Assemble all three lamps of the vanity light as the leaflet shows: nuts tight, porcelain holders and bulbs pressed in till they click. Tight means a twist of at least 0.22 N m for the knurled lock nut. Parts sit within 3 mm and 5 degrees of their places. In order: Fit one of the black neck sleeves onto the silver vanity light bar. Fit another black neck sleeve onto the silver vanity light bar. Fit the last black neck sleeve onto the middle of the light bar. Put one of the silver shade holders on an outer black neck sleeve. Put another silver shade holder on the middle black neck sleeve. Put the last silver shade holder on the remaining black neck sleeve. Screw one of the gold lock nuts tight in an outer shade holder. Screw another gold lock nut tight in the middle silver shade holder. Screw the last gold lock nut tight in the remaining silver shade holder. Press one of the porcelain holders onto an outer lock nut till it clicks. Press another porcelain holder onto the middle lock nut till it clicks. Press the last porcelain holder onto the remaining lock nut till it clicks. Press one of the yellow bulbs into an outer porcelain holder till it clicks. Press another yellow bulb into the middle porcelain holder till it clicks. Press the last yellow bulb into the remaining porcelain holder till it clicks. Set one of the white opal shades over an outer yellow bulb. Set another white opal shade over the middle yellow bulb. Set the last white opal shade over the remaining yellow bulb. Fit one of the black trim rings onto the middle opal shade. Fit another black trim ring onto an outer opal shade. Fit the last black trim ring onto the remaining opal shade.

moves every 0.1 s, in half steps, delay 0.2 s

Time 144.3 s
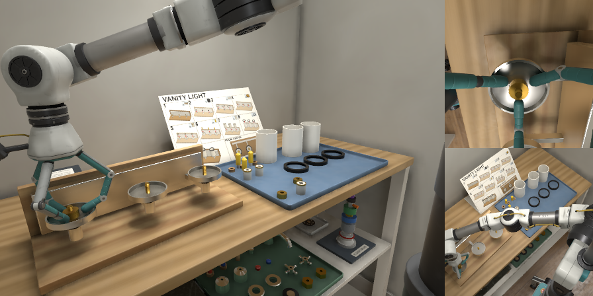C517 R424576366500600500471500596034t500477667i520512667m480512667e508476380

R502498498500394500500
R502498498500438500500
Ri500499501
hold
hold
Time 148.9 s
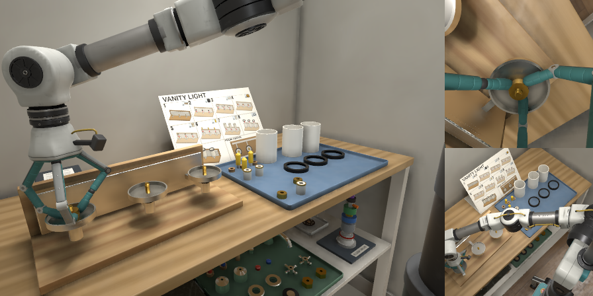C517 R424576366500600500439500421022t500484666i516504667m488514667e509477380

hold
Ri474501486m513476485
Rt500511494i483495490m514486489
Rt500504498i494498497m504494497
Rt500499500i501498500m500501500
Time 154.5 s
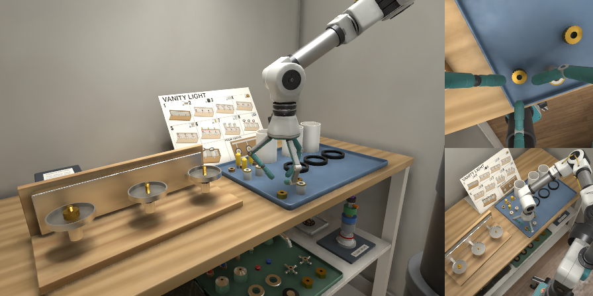C517 R537585423500600500595500470041t500473668i524513667m477514667e607463445

R503550495
R501560496
R502558498e483526497
R499548496500498502500e483522497
R502530498
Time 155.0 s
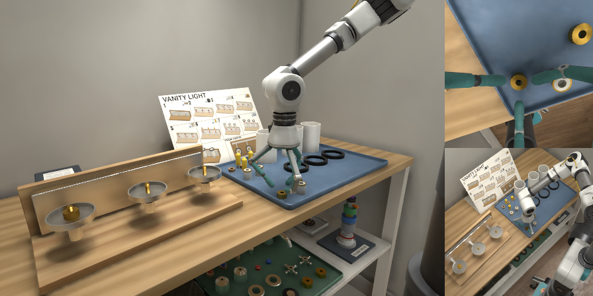C517 R537594422500600500595499470041t500473668i524513667m477514667e604468444

hold
hold
hold
hold
Rt500505500i496498500m504497500
hold
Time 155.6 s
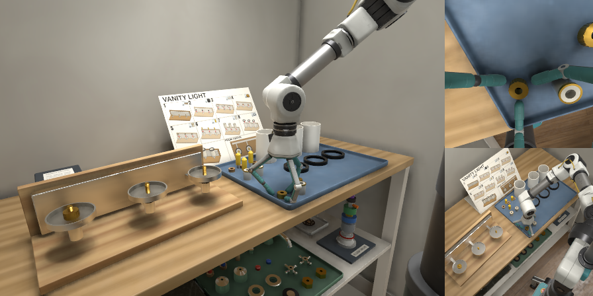C517 R538598423500600500596500471041t500473668i524513667m477514667e603469444

Rt500505500i496498500
Rt500505500i496498500m504498500
Rt500505500i496498500m504498500
Rt500505500i496498500m504498500
Rt500505500i496498500m504498500
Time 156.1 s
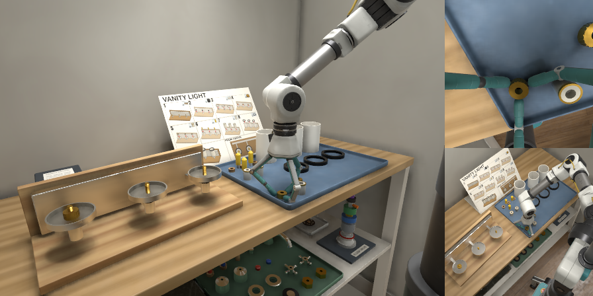C517 R537598423500600500596500471026t500481668i517510667m483510667e603469444

Rt500501499i499500500m500499500
Rt500504497i495497497m504497497
Rt500507495i491495495m509494495
Rt500510494i489493493m512493493
Rt500509495m511494494
R497486496500496500500
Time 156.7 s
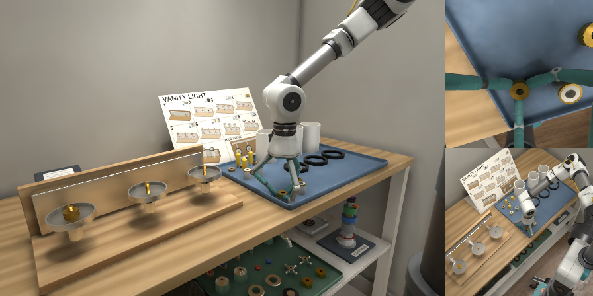C517 R538598423500600500596500471021t500484666i515509667m485509666e603469444

R497468496500486500500t500508496
R491446493500474500500
R484432491502462500500
R475426486502454500500
R465426484502450500500
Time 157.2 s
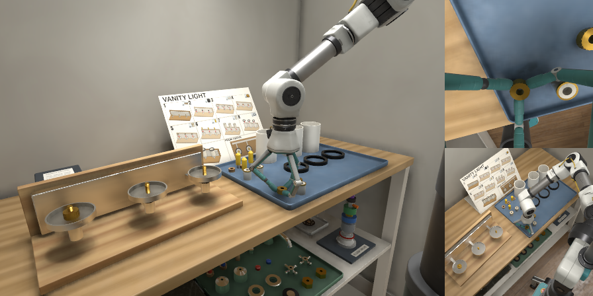C517 R536592422500600500598500481021t500484666i515509667m485509666e604466445

R458432481500448498500
R452436478500448498500e466472506
R445442475500448498500e456472505
R441448474500448500500e452474504
R438452472500446500500
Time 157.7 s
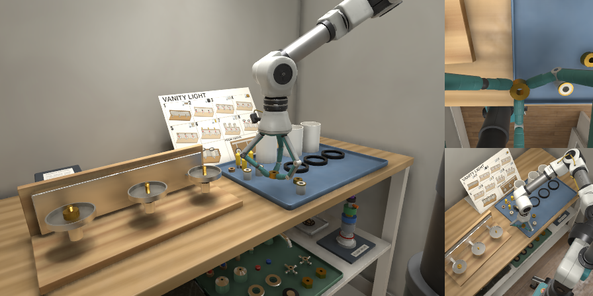C517 R529580419500600500599500515021t500484666i515509667m485509666e599460446

R436456470500446500500
R434458469500446500500
R430460469500448500500
R428464468500448500500
R426466468500448500500
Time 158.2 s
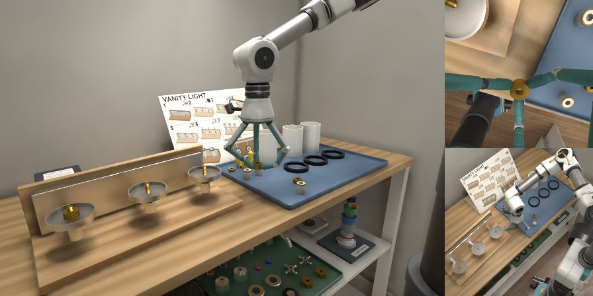C517 R516572414500600500587500549021t500484666i515509667m485509666e587457446

R425470466500446500500
R425472466500446500500t500507497
R425474466500446500500
R423476466500448502500e432488483
R423478466500448502500e430490480
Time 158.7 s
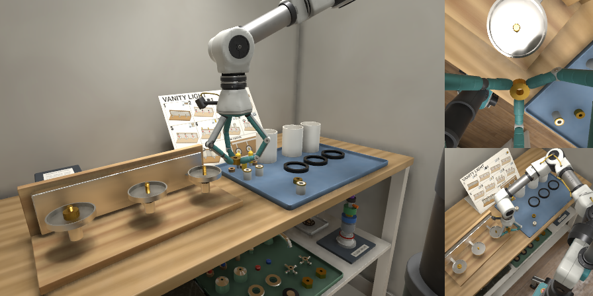C517 R502566408500600500565500576021t500484666i515509666m485509666e573455444

R423480466500448502500e431496477
R425482466500446500500
R426484468500446500500
R428486468500446500500
R428486468500448502500
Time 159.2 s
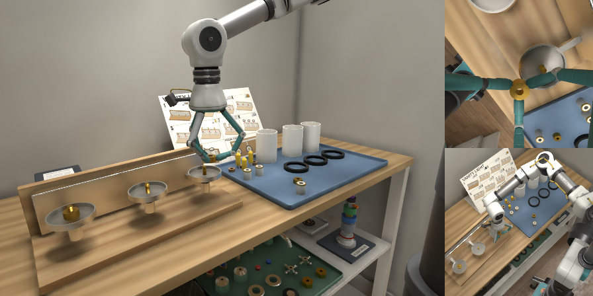C517 R487563403500600500534500594021t500484666i515509666m485509666e559454439

R428488468500448502500
R430490467500448502500
R432492469502448500500
R432494471502448500500
R436496470502448500500
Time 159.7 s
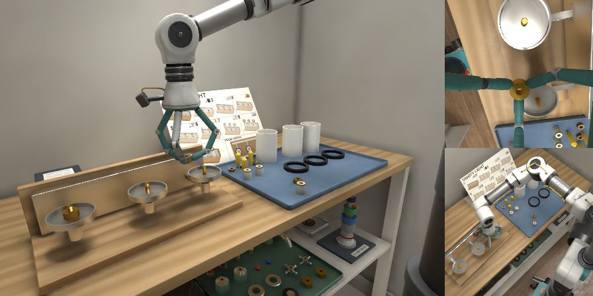C517 R473561397500600500500500600021t500484666i515509666m485509666e548455433

R438498472500448502500m511495494
R443502473500448502500
R447504476500448502500
R454506477500448500500
R460508480500448500500
